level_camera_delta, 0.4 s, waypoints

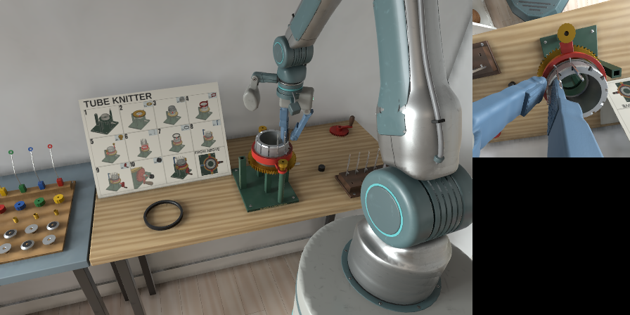R 130 539 818, 1 100 3, -97 1 25, 9. Base. Camera 727, -2 60 80, 100 3 0

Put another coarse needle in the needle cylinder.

R499494500500500500508 B500501500
